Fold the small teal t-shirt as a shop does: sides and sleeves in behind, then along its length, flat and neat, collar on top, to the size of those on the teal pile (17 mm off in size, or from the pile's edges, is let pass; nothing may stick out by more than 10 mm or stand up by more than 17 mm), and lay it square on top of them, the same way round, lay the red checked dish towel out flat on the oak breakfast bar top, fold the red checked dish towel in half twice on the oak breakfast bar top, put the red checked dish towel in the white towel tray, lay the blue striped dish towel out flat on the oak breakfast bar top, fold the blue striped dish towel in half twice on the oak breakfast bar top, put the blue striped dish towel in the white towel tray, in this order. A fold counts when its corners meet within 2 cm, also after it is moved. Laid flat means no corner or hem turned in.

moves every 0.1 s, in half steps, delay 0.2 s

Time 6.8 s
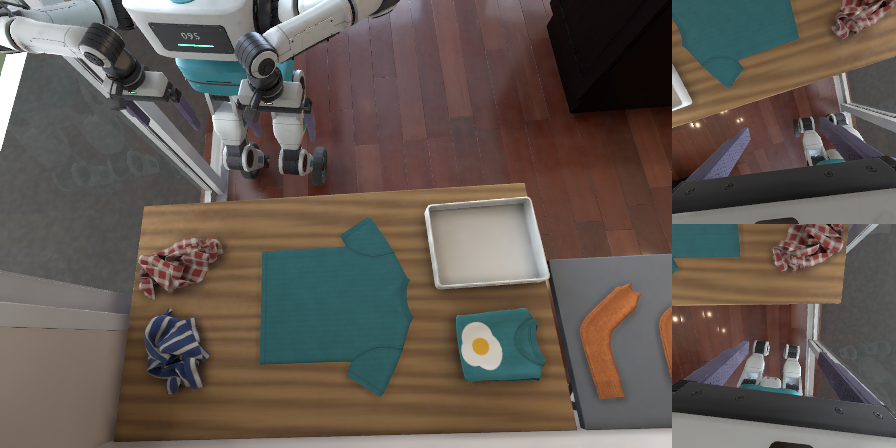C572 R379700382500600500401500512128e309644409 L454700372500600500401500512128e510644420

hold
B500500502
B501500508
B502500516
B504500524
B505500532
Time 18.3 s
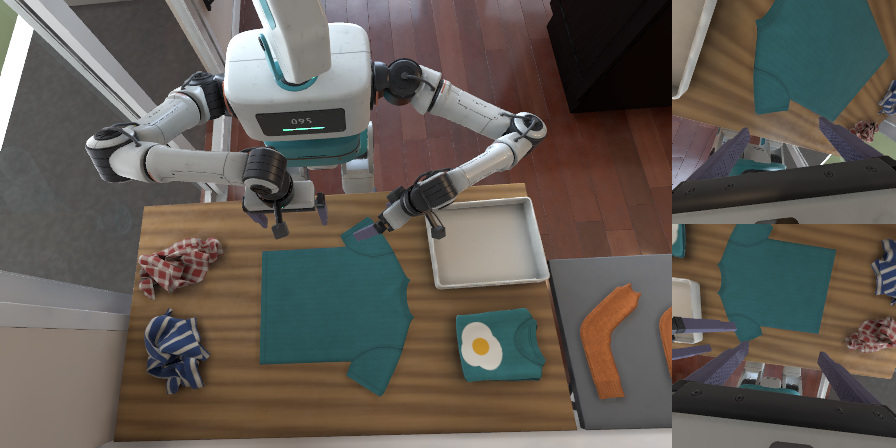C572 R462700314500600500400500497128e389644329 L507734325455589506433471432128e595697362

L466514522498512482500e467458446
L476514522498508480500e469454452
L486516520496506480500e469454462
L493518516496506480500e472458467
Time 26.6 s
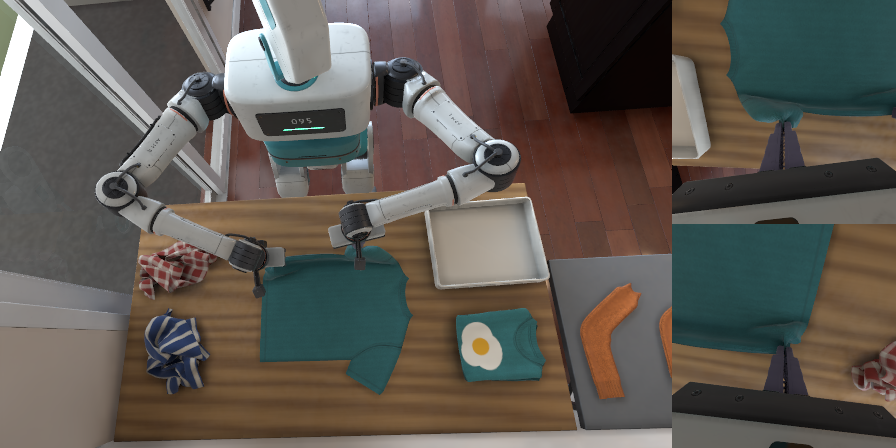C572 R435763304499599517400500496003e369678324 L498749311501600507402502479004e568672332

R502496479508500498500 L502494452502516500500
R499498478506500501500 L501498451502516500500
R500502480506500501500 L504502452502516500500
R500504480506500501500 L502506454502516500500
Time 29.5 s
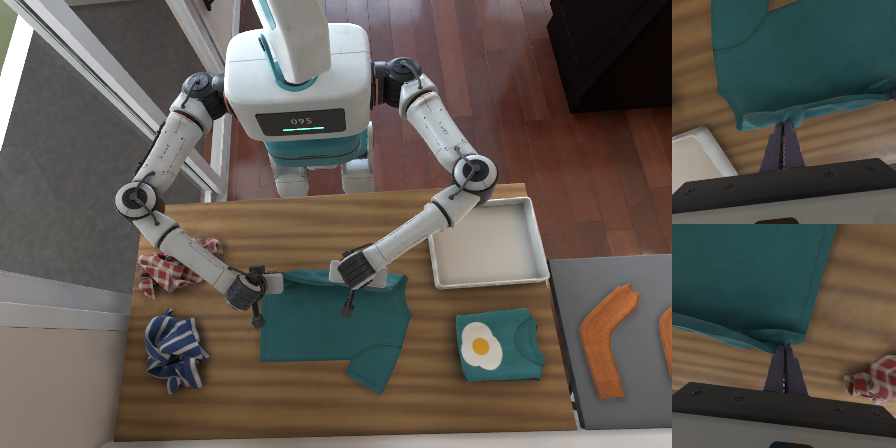C572 R435762295500596529400501496003e377680321 L499746291501600510401500511004e560673328

R497500523494500499500 L497492542498486500500
R497514525490500500500 L499522539498484500500
R497520525490500500500 L498534537496484499500
R500522527489500498500 L499534539496482499500
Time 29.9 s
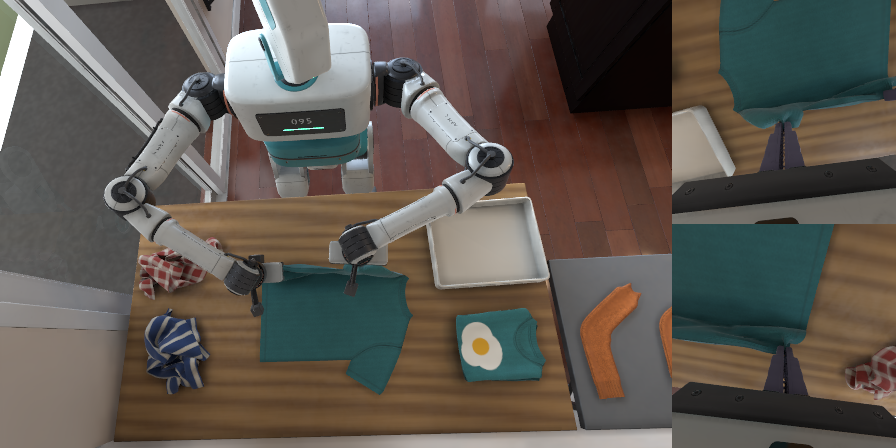C572 R434760299500597525400501496003e373679322 L499741299500600507400500503004e564671330

R500522527489500498500 L499534539496482501500
R500522527490500500500 L499534539496484501500
R500520527490500500500 L499534539496484499500e507502505
R499518523489500498500 L499530533496486499500
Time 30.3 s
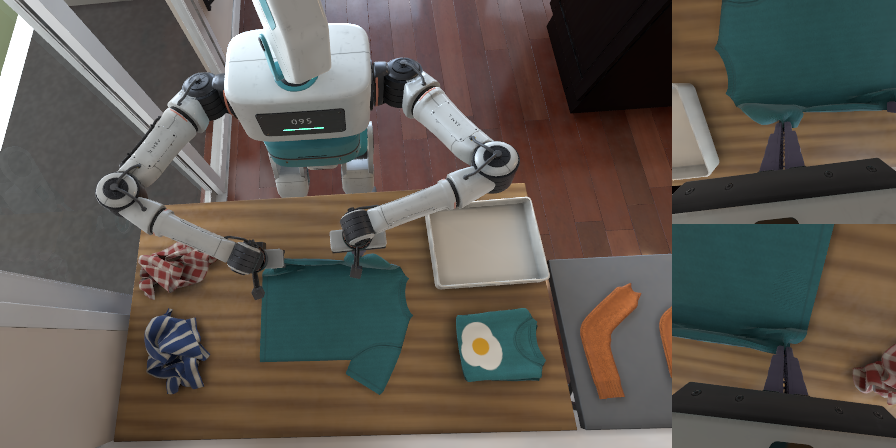C572 R434766305500599515400501496003e368679325 L498750309499600503401500488004e569674332

R497508507498500498500 L500510508500496500500
R499494488508500500500 L500492482504508501500
R500488480513500501500 L501484469506514501500
R500488480513500501500 L501482469506514501500
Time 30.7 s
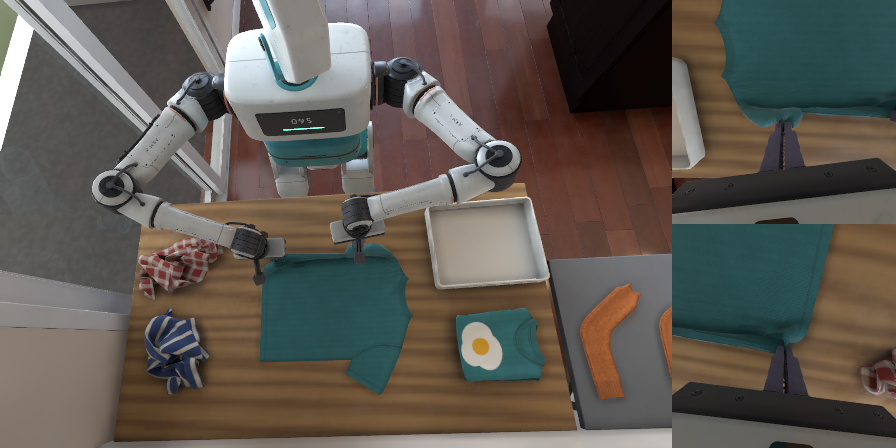C572 R434769309501599510400501496003e366679326 L498754314500600501402500481004e570674333

R500488480511500502500 L501482469504514501500
R500488482511500502500 L501484469504514501500
R500488480511500502500 L501484469506512501500
R500490480510500500500 L501486469504512501500
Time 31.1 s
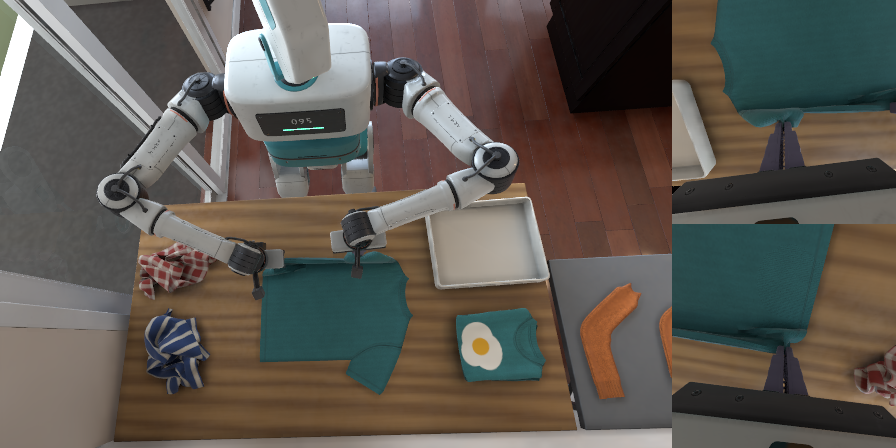C572 R434766304500598520400501496003e369680324 L498751307499600506400500492004e568674332

R500496484508500500500 L501504469504512499500
R501504487508500500500 L501522469504510499500
R499510488510500500500 L501528469504510499500
R499512488510500500500 L501528469504510499500
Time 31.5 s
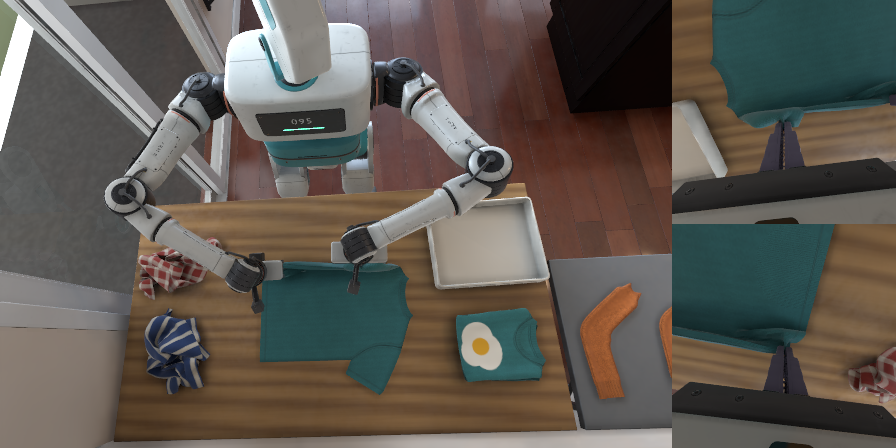C572 R434764300500596528400501496003e373681322 L499749300500600510400500501004e564674329

R499510488509500502500 L501528469504510499500
R499510488509500502500 L501528469504510499500
R501510487508500500500 L501528469504510499500
R499510488508500500500 L501528467504510499500
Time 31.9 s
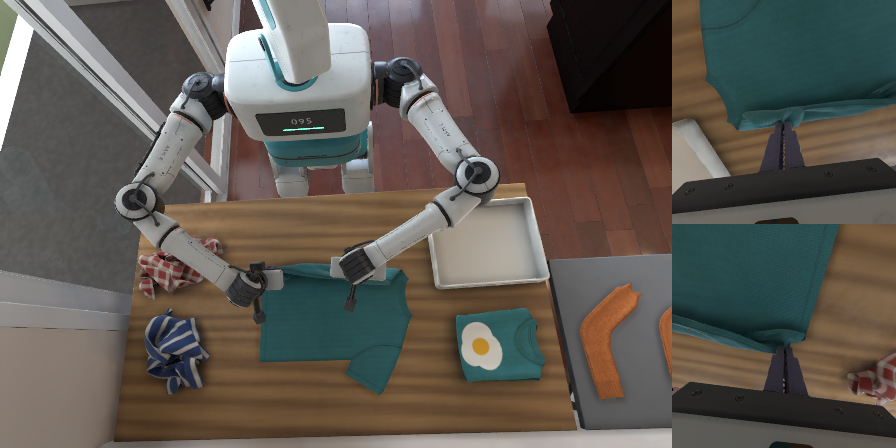C572 R434766298499594535400501496003e378684320 L499755293501599514400500509004e559679326

R500510490508500500500 L501528467504508499500
R499510488510500500500 L501528469504508499500
R499510488511500502500 L501528469504510499500
R500510490509500502500 L502526471504510501500
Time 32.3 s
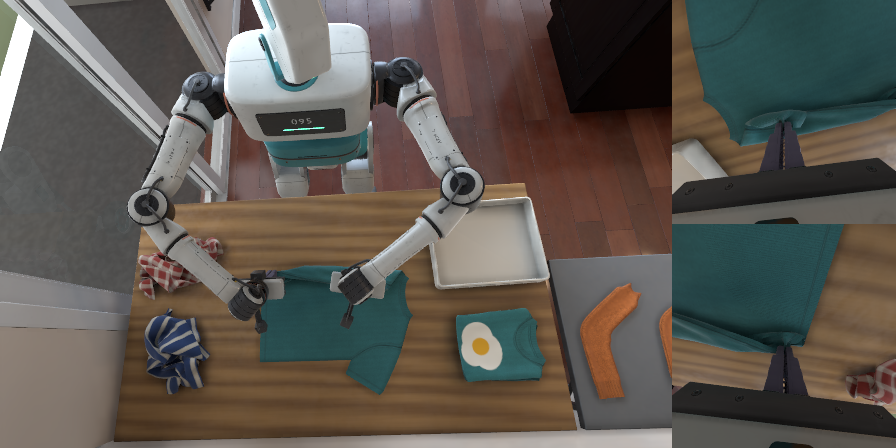C572 R434768295499591541400501496003e383687318 L499761286503598518401500516004e553683323

R501506494 L502516481
L501504494500502500500
hold
hold
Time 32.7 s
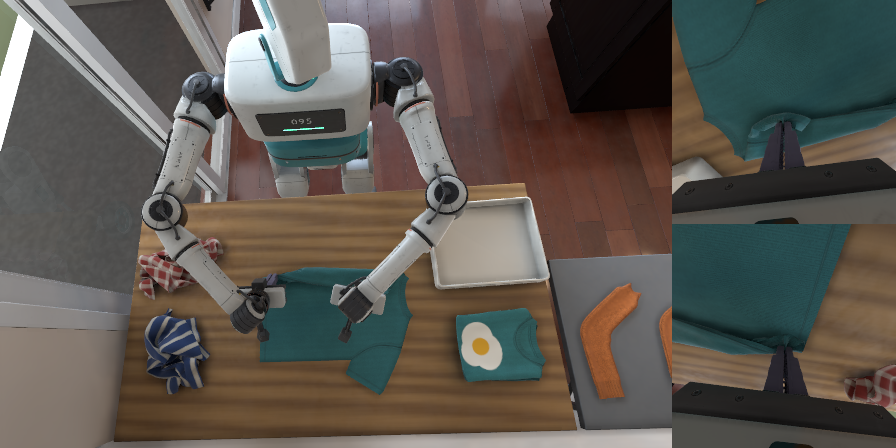C572 R434770293499588547400500496003e388690317 L499767280504598521402499522004e546687321

R499496506 L504480518496494499500
R501490512498500498500e486484501 L508458535492490500500
R502488516496500499500 L509450541492490502500e556460522
R499488515 L509452541492490502500
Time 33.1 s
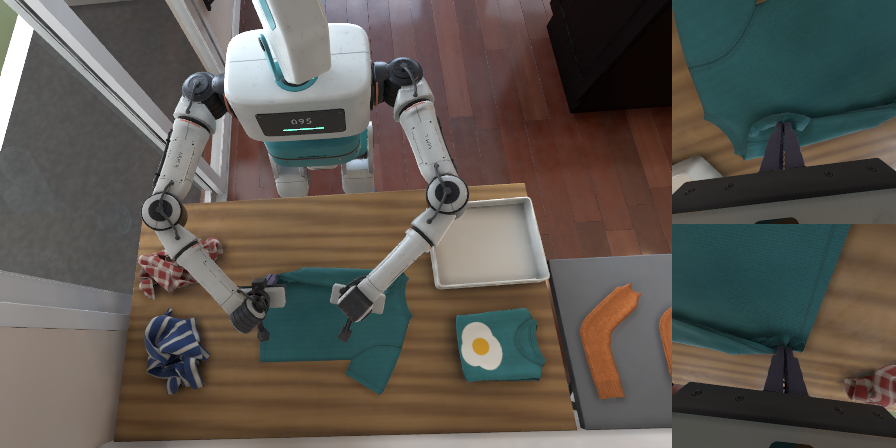C572 R434770293499588547400500496003e388690317 L500765282504598520402500521004e548686322

R499490513498500500500 L509452541494488501500
R501490514 L509452541494488501500
R501490514498500498500 L510452543494488501500
R501490514496500499500 L509458541494488501500
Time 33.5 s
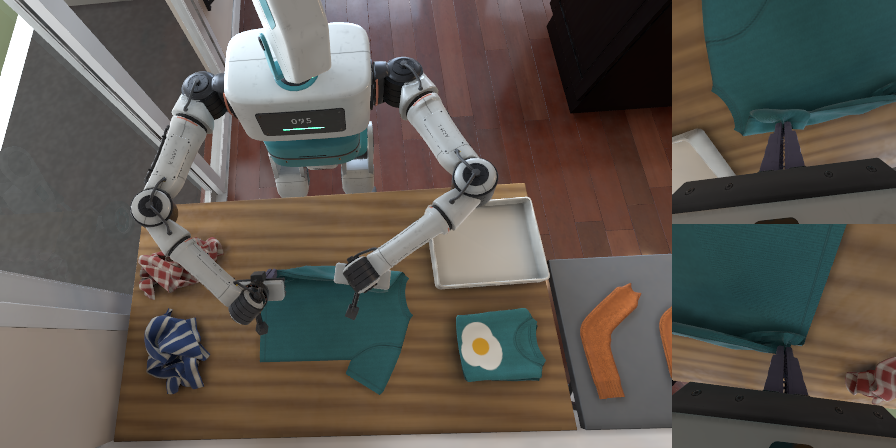C572 R434767296499589545400500496003e384686318 L502754291502599513401500512004e560678327

R499496515494500499500 L509482539494490501500
R500504516494500501500 L506508536494490499500
R500508518494500501500 L504520536494490499500
R500508518494500499500 L504520536494490499500
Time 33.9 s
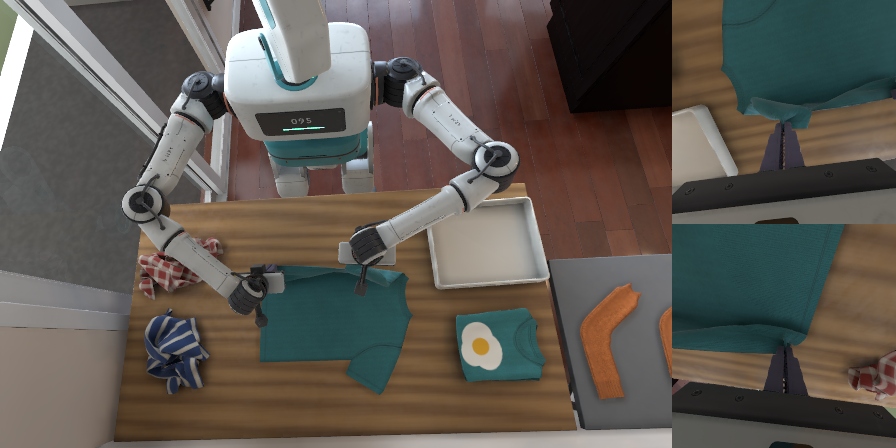C572 R434766300499591541400501496003e380684319 L504746300500600507400499504004e569673333

R500506518494500499500 L506520536494490499500
R502506518494500499500 L505518530496490499500e517500513
R501502506498500500500 L504508507500496500500e505496505
R501498494504500499500 L503496485506500501500
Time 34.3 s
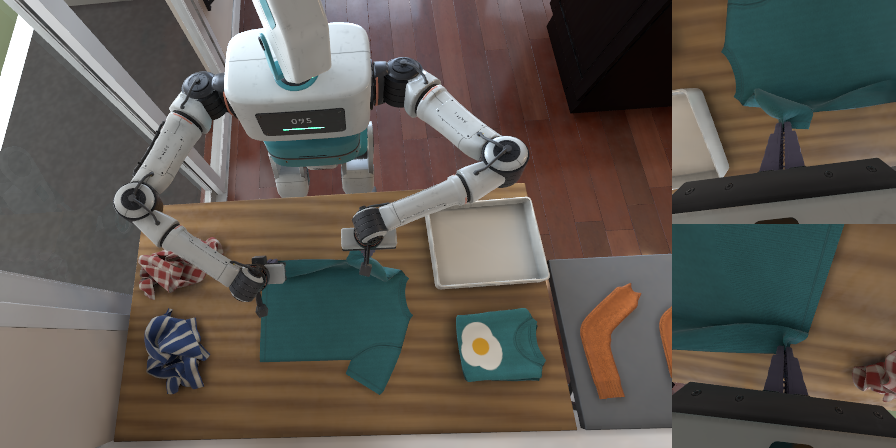C572 R434767304499593537400501496003e376683321 L505750308500600501400500496004e574674336

R502498489508500500500 L503492475508502500500
R500498490508500500500 L502492473508504500500
R500496490508500500500 L503492475508504500500
R502496489506500501500 L502494473506502501500
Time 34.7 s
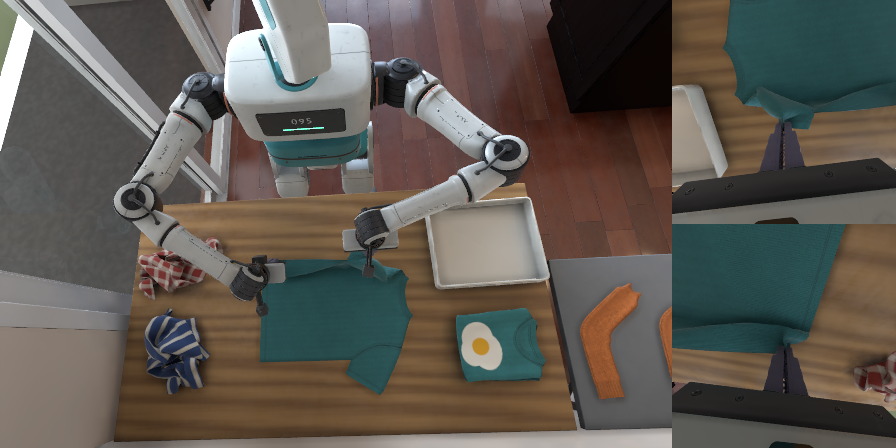C572 R434767303499592539400501496003e377685320 L506750306500600505400500495004e572674335

R502500489506500501500 L504506470506504501500
R500504490508500500500 L503520467506506499500
R500506490508500500500 L500528465504506499500
R500506490506500501500 L500528465504506499500
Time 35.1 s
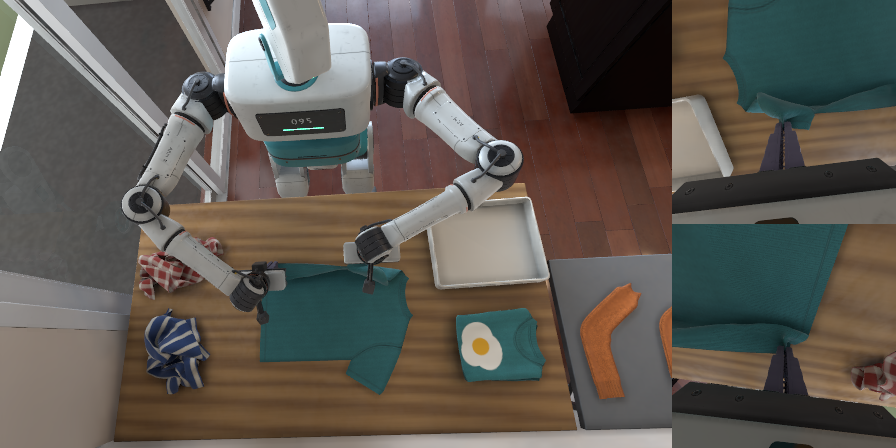C572 R434767301499590544400501496003e380686319 L506750300499600510400500497004e570675333

R502506489506500501500 L503528467504506499500
R500506490506500501500 L503528467504506501500
R500506490506500501500 L503530467504506501500
R500506490507500503500 L500528465504506499500
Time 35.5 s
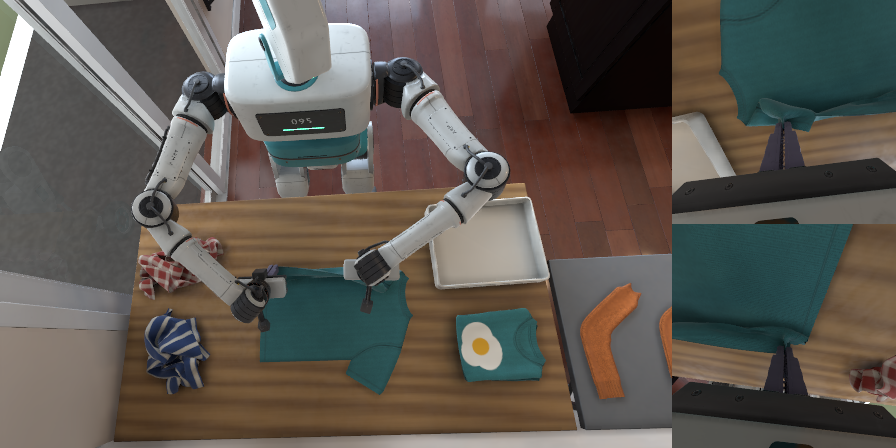C572 R435768299499587550400501497003e386689317 L506757292500599515400500503004e563680328

R500506490507498503500 L500528465504506499500
R500506490508498500500 L502528465504506499500
R500504490508500500500 L503528467504506499500
R500504492506500501500 L501526469504504499500
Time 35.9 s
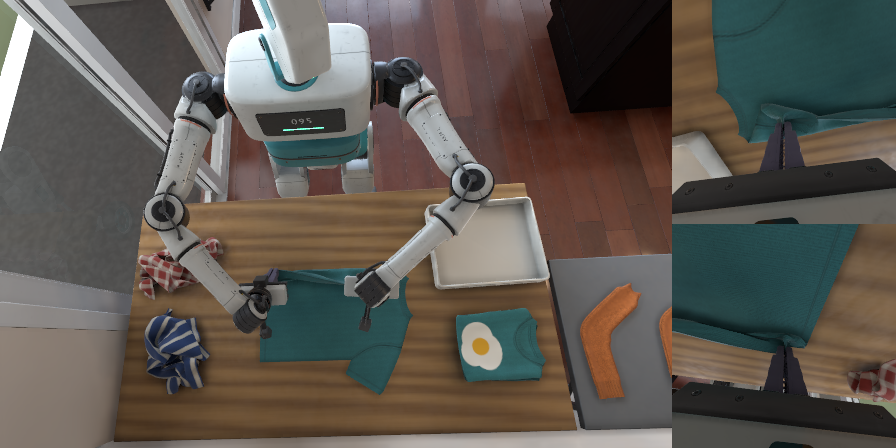C572 R435769297498584554400500496003e390691316 L506763285501598518400500507004e558683325

R501504494 L502516481
L501504494498502500500
hold
hold
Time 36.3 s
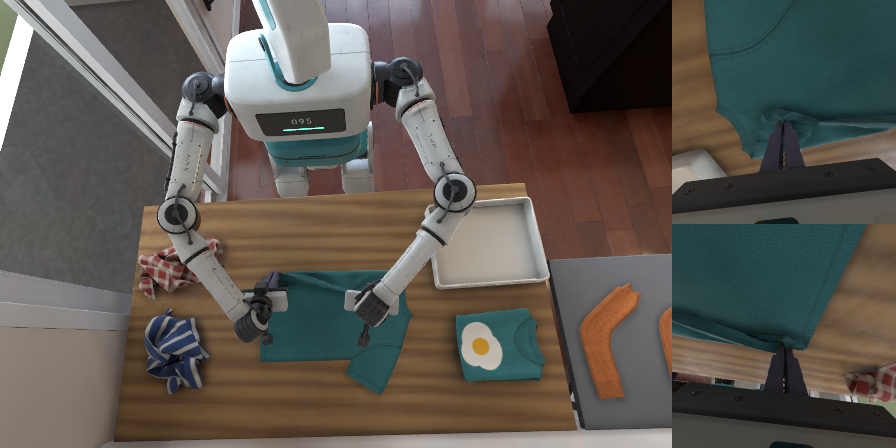C572 R435770295498582558400501496003e396694316 L507768279502598522400500510004e551687322

hold
R498502498500500500510
R497504495
R497504495
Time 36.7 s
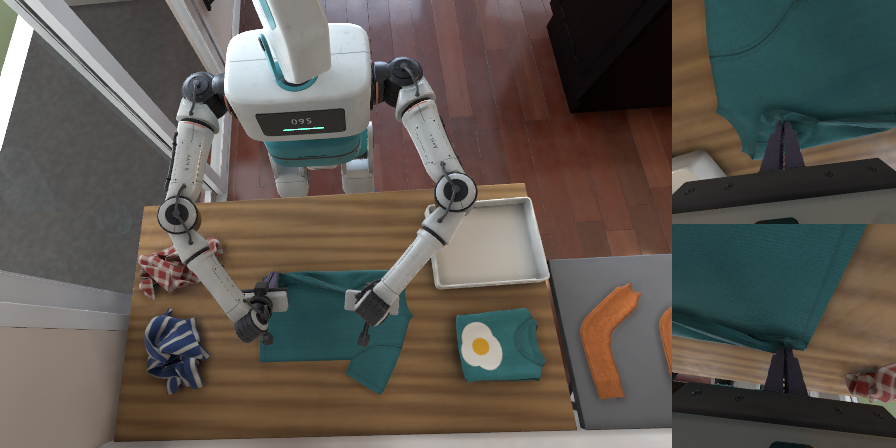C572 R435770295498582557400501496003e396694316 L507768279502598521401500511004e551687323

R497504495500500500512
R496504491498500500500
R497504486496500501500
R498504484494500499500
